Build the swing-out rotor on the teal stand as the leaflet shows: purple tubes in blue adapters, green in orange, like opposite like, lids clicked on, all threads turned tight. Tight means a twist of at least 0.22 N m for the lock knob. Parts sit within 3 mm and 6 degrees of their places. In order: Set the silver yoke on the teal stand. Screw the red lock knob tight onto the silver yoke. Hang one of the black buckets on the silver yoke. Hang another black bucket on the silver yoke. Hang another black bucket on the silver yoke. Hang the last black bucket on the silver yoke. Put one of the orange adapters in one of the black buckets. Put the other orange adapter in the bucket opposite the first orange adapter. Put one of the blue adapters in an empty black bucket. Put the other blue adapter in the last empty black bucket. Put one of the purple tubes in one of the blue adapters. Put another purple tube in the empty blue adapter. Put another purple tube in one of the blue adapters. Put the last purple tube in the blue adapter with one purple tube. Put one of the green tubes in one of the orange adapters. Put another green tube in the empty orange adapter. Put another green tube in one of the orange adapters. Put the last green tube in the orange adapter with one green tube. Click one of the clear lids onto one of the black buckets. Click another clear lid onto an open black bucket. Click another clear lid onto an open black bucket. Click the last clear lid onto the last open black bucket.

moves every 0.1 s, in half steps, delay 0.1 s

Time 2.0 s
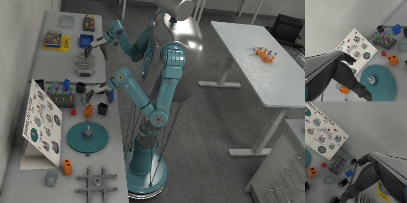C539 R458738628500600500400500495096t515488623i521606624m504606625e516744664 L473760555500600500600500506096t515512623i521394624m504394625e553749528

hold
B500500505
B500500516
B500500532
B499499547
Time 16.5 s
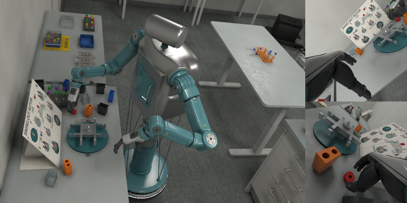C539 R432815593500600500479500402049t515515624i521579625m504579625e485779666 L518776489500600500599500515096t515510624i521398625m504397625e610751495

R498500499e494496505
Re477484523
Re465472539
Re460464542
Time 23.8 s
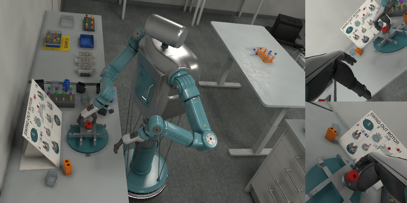C539 R460799544501600500410501457047t514513624i521576625m504575625e478766627 L518776489500600500599500515096t515510624i521398625m504397625e610751495

R484500455499464502500e475470490
R482500461499462502500t502501500e479476494
R475498473499460502500t501504500
R470500487500460500500t498506500
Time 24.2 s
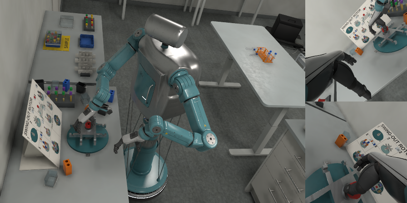C539 R457799536500600500424500434062t520504624i521581625m504581625e474760625 L518776489500600500599500515096t515510624i521398625m504397625e610751495

R470502502500462500500t495509500
R473500515499460502500t491509500
R481502528499460502500t490507501
R493504538500460500500t487499501
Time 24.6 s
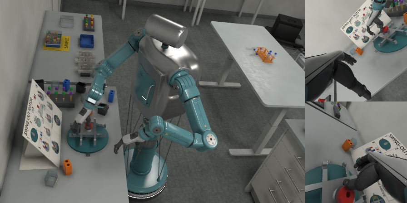C539 R454798536500600500442500419046t525520623i521581625m504581625e470759628 L518776489500600500599500515096t515510624i521398625m504397625e610751495

R515508537501458498500t485491501
R534508529501458498500t489485501
R545504514500458500500t495485500
R546500503500460500500t500489500
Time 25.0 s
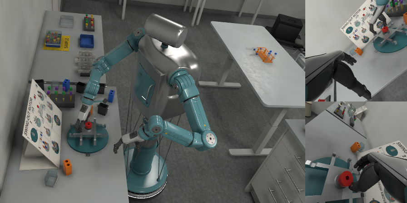C539 R457799543500600500467500406050t507516624i521581625m504581625e466759637 L517776489500600500599500515096t515510624i521398625m504397625e609751495

R543500490500462500500t504492500
R540500478498462499500t507496500
R529498469498462499500t507501500
R519498466500462500500t508506501
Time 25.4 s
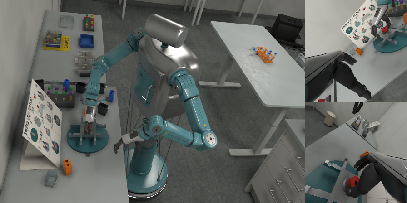C539 R466800540500600500498500400065t512501624i521581625m504581625e466757635 L517776490500600500599500515096t515510624i521398625m504397625e610751495

R504500465500462500500t505509500
R490500470500462500500t500512500
R476500482499460502500t495514500
R468500496499460502500t492510500
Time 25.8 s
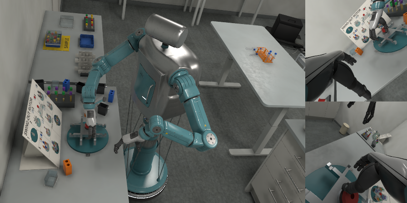C539 R467799534500600500526500403052t525514624i521581625m504581625e467753627 L518776489500600500599500515096t515510624i521398625m504397625e610751495

R466504514500460500500t490503500
R471504528500462500500t489496500
R481506538500470500500t491490501
R493506542502478501500t495485501
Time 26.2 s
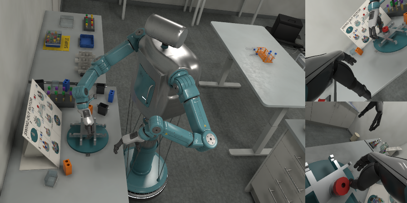C539 R462799536500600499548500412041t512525623i521581625m504581625e466750624 L517776489500600500599500515096t515510624i521398625m504397625e610751495

R507504541501488498500t500485501
R519504535501496498500t504487501
R528502522t507492501e491510528
R533502510t509497501
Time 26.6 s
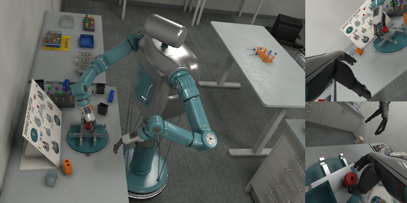C539 R464800543500600500555500416059t507507623i521581625m504581625e464752630 L517776489500600500599500515096t515510624i521398625m504397625e610751495

R532502494t509501501
R529500482t508505501
R521500473t506508501
R510500467t502511501
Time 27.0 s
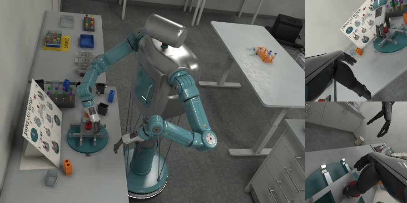C539 R470800542500600500554500416064t518502624i521581625m504581625e464753631 L517776489500600500599500515096t515510624i521398625m504397625e610751495

R494500465t499512500
R479500468t495512500
R466502479t493508499
R459504491t491502500
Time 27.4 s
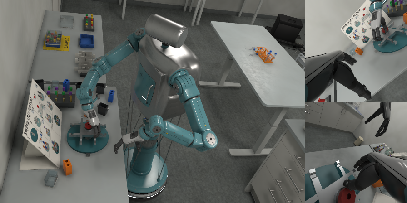C539 R469799535500600500554500416046t524520624i521581625m504581625e467750623 L518776489500600500599500515096t515510624i521398625m504397625e610751495

R458504508t489497500
R461504521t489491500
R471506534t492487500
R485506539t497485501
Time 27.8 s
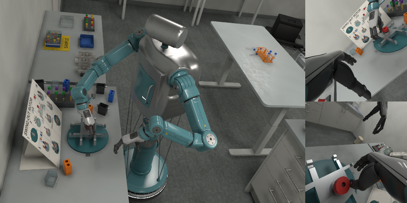C539 R463799536500600500554500416043t511523623i521581625m504581625e467749623 L517776489500600500599500515096t515510624i521398625m504397625e610751495

R502504537t501486501
R514502531t505490501
R513502520t507494500
Rt508498500
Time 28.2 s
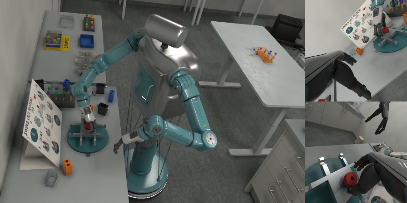C539 R464800543500600500554500416059t509507624i521581625m504581625e464751630 L517776489500600500599500515096t515510624i521398625m504397625e610751495

Rt506502500
Rt502505500
hold
Rt500505500
R503500500t500505500
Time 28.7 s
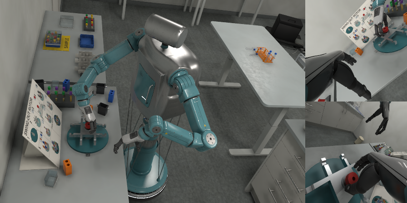C539 R464800543500600500554500416058t515509624i521581625m504581625e464752631 L517776489500600500599500515096t515510624i521398625m504397625e610751495

R514498501t500506500
R527498501t500506501
R535498491t501507501
R535500481t502509500
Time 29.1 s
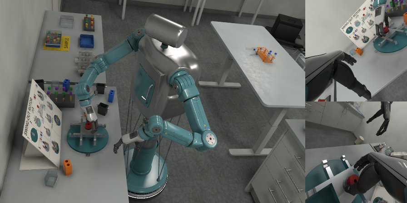C539 R467800544500600500554500416060t515506625i521581625m504581625e464753632 L517776490500600500599500515096t515510624i521398625m504397625e610751495

R526500472t501512500
R514500465t499514500
R497500462t496512499
R483500467t494507499
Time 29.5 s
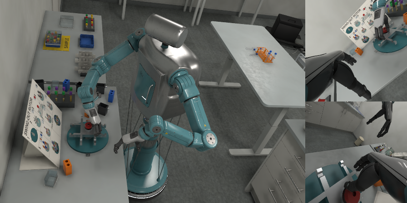C539 R471800538500600500554500416049t521517625i521581625m504581625e467752626 L518776489500600500599500515096t515510624i521398625m504397625e610751495

R472500478t492502499
R465500490t492498500
R464502505t494494500
R467504517t496491501
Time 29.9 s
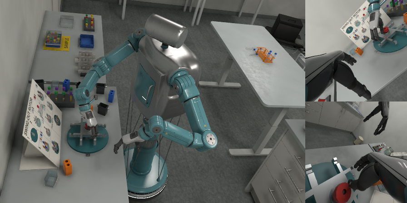C539 R466800534500600500554500416043t514523623i521581625m504581625e468750622 L518776489500600500599500515096t515510624i521398625m504397625e610751495

R475504526t498489501
R484504533t501487501
R500502536t503488501e481508541
R513502535t506490500e484510541
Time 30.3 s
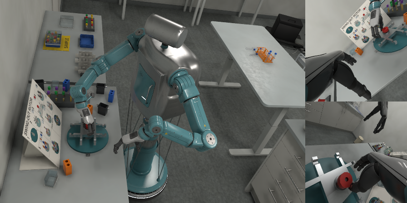C539 R462800539500600500554500416052t508515624i521581625m504581625e466750625 L517776489500600500599500515096t515510624i521398625m504397625e610751495

R526502525t508494500
R533502513t509498500
R533500500t508502501
R531500486t506505501
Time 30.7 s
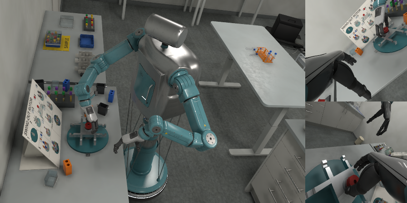C539 R467800544500600500554500416062t514504624i521581625m504581625e464752632 L517776489500600500599500515096t515510624i521398625m504397625e610751495

R524500476t504507501
R514500468t502510500
R501500466t499511500
R487500467t495511500
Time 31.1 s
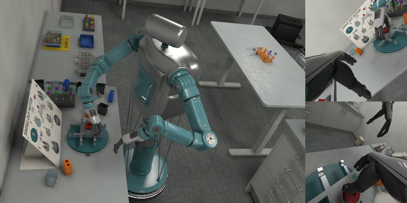C539 R471800538500600501554500416059t524507624i521581625m504581625e466752627 L518776490500600500599500515096t515510624i521398625m504397625e610751495

R474500472499500502500t493510500
R463500482t488508500
R455502496t485503500
R459504514t488495500
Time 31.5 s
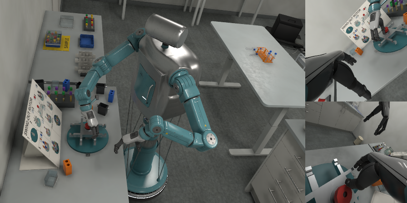C539 R467800534500600500554500416042t519524624i521581625m504581625e468749622 L518776489500600500599500515096t515510624i521398625m504397625e610751495

R466506527t491491500
R480506535t495487500
R495504536t499486500
R502502540t505497501i500497500m500498500
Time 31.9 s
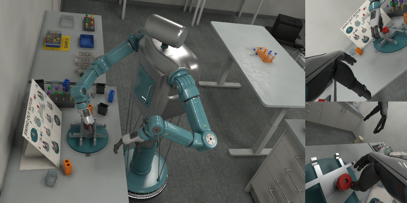C539 R463800538500600499554500416043t506524622i521581625m504581625e466750625 L517776489500600500599500515096t515510624i521398625m504397625e610751495

R495502546t510500502i500492500m500492500
R488502549501502498500t513499503i500488500m500489500
R492502539t514496504i500488500m500489500
R498504529t514489505i500495500m500495500
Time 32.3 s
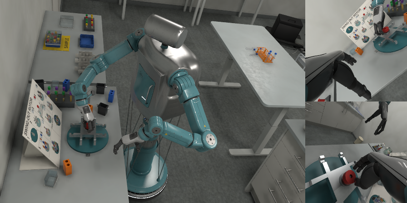C539 R461799544499600498555499416015t501541619i521570625m504571625e463752632 L517776489500600500599500515096t515510624i521398625m504397625e610751495

Rt515498503i499495498
Rt515509499i499487496m500494498
Rt516515495i499483494m501491497
Rt515510498i500488497m501494498
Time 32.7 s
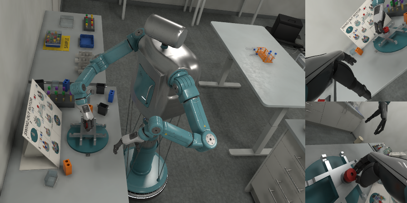C539 R460800545500600499554499416005t501546618i521566624m504567624e463752633 L517776489500600500599500515096t515510624i521398625m504397625e610751495

Rt515502501i500491498m500499500
Rt514497504i500494500m500503502
Rt514494504i500496500m500504502
Rt514492504i500497499
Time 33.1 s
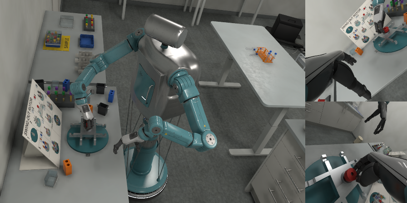C539 R460799545500600498554499416004t501546619i521567625m504564624e463752633 L517776489500600500599500515096t515510624i521398625m504397625e610751495

Rt515491504i500498499m500503500
R506504515503510500500t515490505i500499500m500502501
R506504515503530500500
R506504515501544498500
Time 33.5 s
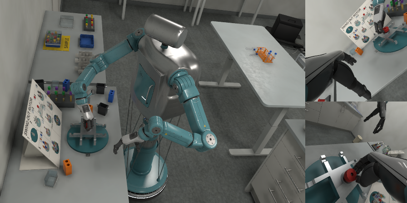C539 R461799544499600499546499411006t501546618i521567625m505568625e463753635 L517776489500600500599500515096t515510624i521398625m504397625e610751495

R508506516501550498500m500499500e494516541
R508506516501550498500t514489506
R508508516502550497500
R511508516502552497500
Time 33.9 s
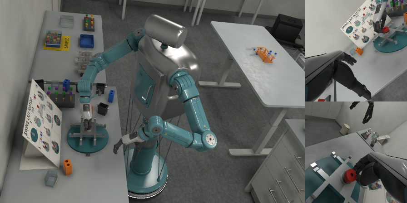C539 R460799545499600498517498401002t502550617i521566625m505567625e462755640 L517776489500600500599500515096t515510624i521398625m504397625e610751495

R512508514503552500500t513482507
R513508513503550500500t512478508i500499500
R514510511502550497500t512484508
R515512509502550497500
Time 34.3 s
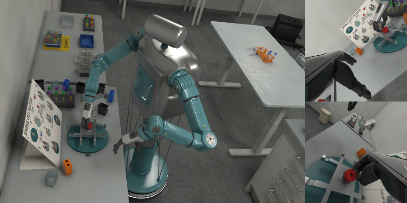C539 R460798546499600499481498402001t504551617i521566625m505567625e464758642 L517776489500600500599500515096t515510624i521398625m504397625e609751495

R515514507502550497500
R515516507502550497500
R516516505502552497500
R516514505502552497500
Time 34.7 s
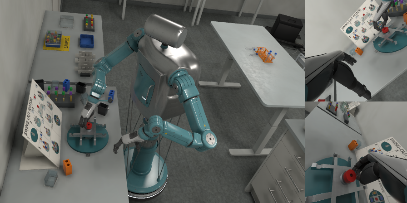C539 R460798546499600499447498415000t504554617i521567626m505567625e468762640 L517776489500600500599500515096t515510624i521398625m504397625e610751495

R518514503502550497500
R519514502501548498500t510475508i500498500m500498500
R519514502501550498500
R519512502502550497500t508468509
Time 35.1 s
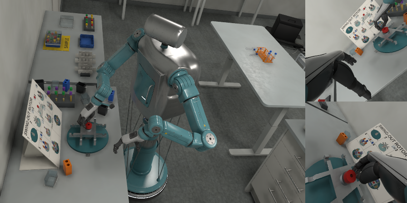C539 R459798547498600499418498443000t508556615i521564625m505566625e475766633 L517776489500600500599500515096t515510624i521398625m504397625e609751495

R522512502501548496500t508464510e528502464
R521514499502530497500t509458511
Rt511454511
R506522505504502498500t510461506
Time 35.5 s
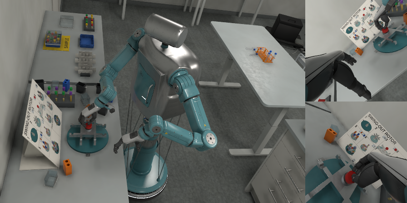C539 R461797546498600499407498463010t514541620i521566626m505565625e478766628 L518776489500600500599500515096t515510624i521398625m504397625e610750495

Rt510460506m500499500
Rt510460505
Rt508460504
R501500498500500500500t508460503
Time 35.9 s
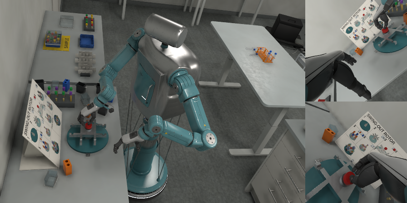C539 R460797546498600499407498463013t517537622i521564626m505565625e478765627 L517776490500600500599500515096t515510624i521398625m504397625e610751495

Rt507460503
Rt506463501
R504506501t496503500
Rt492524500
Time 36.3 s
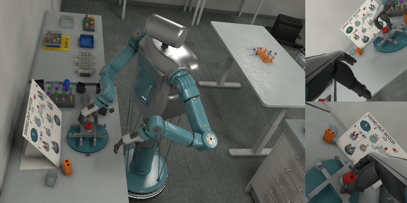C539 R460797546498600499407498463050t523500625i521564626m505564625e478765627 L518776489500600500599500515096t515510624i521398625m504397625e610751495

Rt492528500
Rt496493499i500512500m500513500
Rt498504498i500509500m500509500
Rt499499498i500512500m500512500
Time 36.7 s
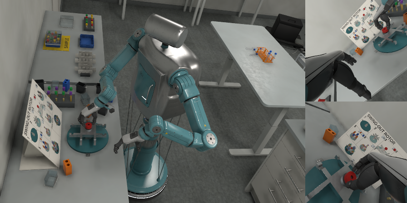C539 R460797546498600499407498463041t516514626i521569626m504570626e478765627 L518776489500600500599500515096t515510624i521398625m504397625e610751495

Rt500504499
hold
Rt500499500
hold
hold
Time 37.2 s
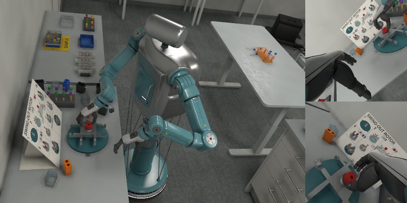C539 R460797546498600499407498463048t515515624i521578626m504578626e478765627 L517776489500600500599500515096t515510624i521398625m504397625e610751495

R500500500500482500500
R501500498500446500500
R502500497500416500500
R502500497500404500500
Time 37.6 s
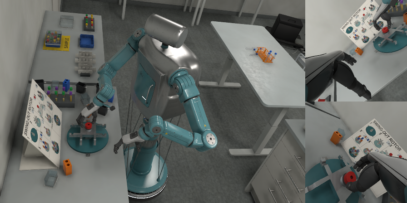C539 R460797546498600499419498442048t515515624i521578626m504578626e475765631 L518776489500600500599500515096t515510624i521398625m504397625e610751495

R505500496498402499500e449468549
R505500496500402497500
R504498498500402497500
R503498500498402499500
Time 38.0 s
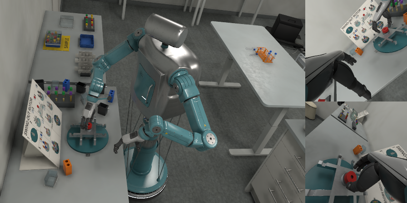C539 R461797545500600499476499403048t515515624i521578626m504578626e466759641 L517776489500600500599500515096t515510624i521398625m504397625e610750495

R503498500498402499500
R504498501498402499500
R503504502500420497500t500506500i500494500m500495500
R497518508500456500500t500511500i500489500m500489500
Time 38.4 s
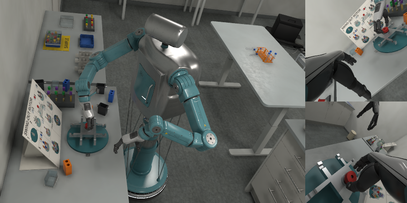C539 R462797546501600498544498410048t515515624i521578626m504578626e461751638 L517776489500600500599500515096t515510624i521398625m504397625e610750495

R493524509t500512500i500487500m500488500
R494516508502498501500t500510500i500494500m500494500
Rt500499500m500498500
Rt501512497i499488497m500495498
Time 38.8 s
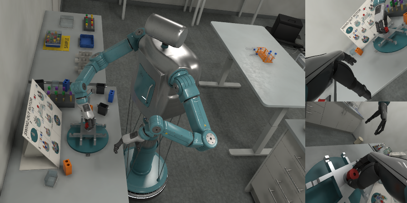C539 R461800547501600499554498416031t515524625i522570626m504569626e462751635 L518776489500600500599500515096t515510624i521398625m504397625e610750495

Rt503527491i499478493m500490496
Rt504535486i499473490m500488495
hold
Ri498473490m500488496
Rt503532487
R500504503502502501500t502529490i497476492m501490497
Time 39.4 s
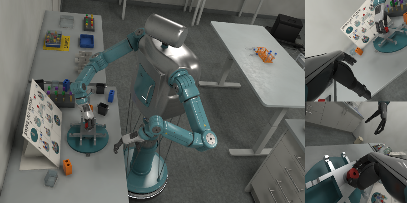C539 R461800546501600499554498416027t516526624i523569626m504566625e462751635 L517776489500600500599500515096t515510624i521398625m504397625e610750495

R500504503502518501500t502527491i497478493m501492497
R500504503502536501500t502524492i497480493
R499504504502548501500t503521494i498482495m500493498
R498504503502552501500t506520494i498483495m500493498
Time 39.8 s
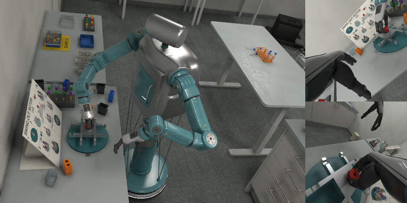C539 R462800547500600499535499406027t510526624i522568626m504568625e461753639 L518776489500600500599500515096t515510624i521398625m504397625e610750495

R496504502500552500500t509519495i498484496
R495502504500550500500
R493502502500540500500t513519495
R493502502502530501500t515519495
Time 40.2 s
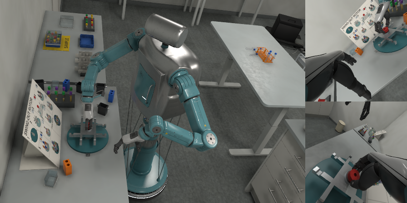C539 R462800547501600499505499400027t506526623i523567626m504568626e462755643 L518776489500600500599500515096t515510624i521398625m504397625e610751495

R493502502500524503500t516519495
R500500500500500500500
Rt518519495
hold
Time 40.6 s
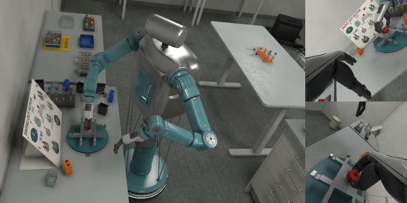C539 R462800547501600499502499400027t507526623i523567626m504568626e462756643 L517776489500600500599500515096t515510624i521398625m504397625e610751495

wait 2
Rt514519495
R499500502500502500500t508509499i498493498m500497499
R499498502500500500500t500499500i500501500m500501500
hold
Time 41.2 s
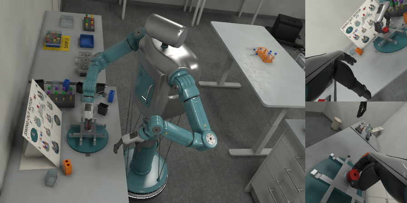C539 R462800546501600499503499400027t507525624i523567626m504568626e462756643 L517776489500600500599500515096t515510624i521398625m504397625e610750495

R499494502t501498500i500502500m500502500
R500476503t501498500i500502500m500502500
R500456510t501499500i500500499m500500499
R502454537500500500500t502494500i500506499m500505499
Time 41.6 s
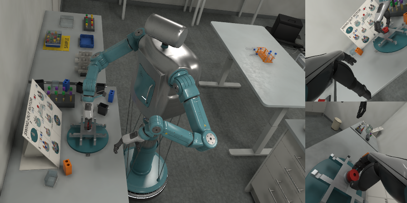C539 R462798547501600499503499400033t508523624i523571626m504571626e462755643 L517776489500600500599500515096t515510624i521398625m504397625e610750495

R503468568t504490501i499511500m500510500
R504490599t505489500i499512500m500511500
R504506619t505493500
R503514626i499503500
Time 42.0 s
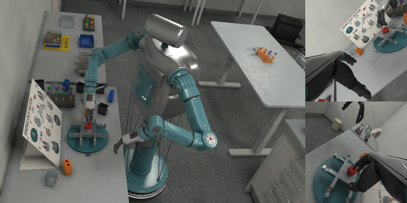C539 R462791560500600499503499400050t511515624i522580626m504579625e459754656 L517776489500600500599500515096t515510624i521398625m504397625e610751495

R505516628
R506514626503498500500t501499500
R505514628
R503514626
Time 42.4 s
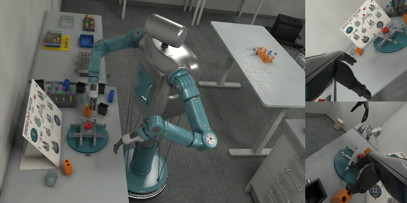C539 R464794586500600499503499400056t514512624i521583626m504582625e462752682 L517776489500600500599500515096t515510624i521398625m504397625e610751495

R505516628
R505514628
R505514628
R505514625
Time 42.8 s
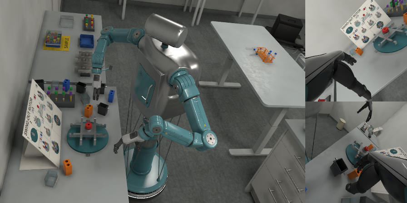C539 R465797616500600499504499400056t515511624i521583626m504582625e473735713 L517776489500600500599500515096t515510624i521398625m504397625e610751495

R505514625
R506514623
R503514616
R501516590
